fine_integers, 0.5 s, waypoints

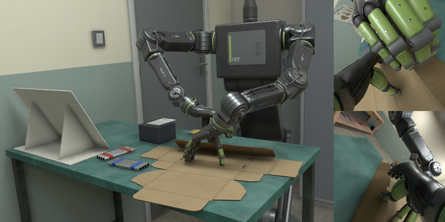R 459 -6 68, 19 36 -91, -5 93 36, 60, tips 17 9 125, 21 84 125, 4 84 125, -12 85 122, -28 87 109. L 553 -24 15, 4 -3 -100, 13 99 -2, 96, tips 16 11 123, 21 -106 124, 4 -107 125, -13 -107 121, -28 -104 102. Base. Camera 1549 375 399, -86 -46 -19, -46 88 -6
45895,-628,6832,-250,28947,5484,6045,1664,892,12455,2100,8448,12513,407,8426,12547,-1245,8491,12179,-2752,8691,10924,55263,-2403,1503,1950,30965,-389,9600,1588,1057,12258,2107,-10573,12421,382,-10652,12504,-1251,-10669,12121,-2822,-10434,10225,0,0,0

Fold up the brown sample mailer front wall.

43522,-619,8146,-298,28897,5500,6244,888,641,12363,2096,8462,12495,402,8428,12541,-1247,8473,12178,-2770,8671,10924,54468,-2010,-814,2085,31269,604,8751,1822,741,12341,2097,-10510,12416,628,-10444,12816,-1246,-10688,12116,-2760,-10461,10184,-42,-40,-1
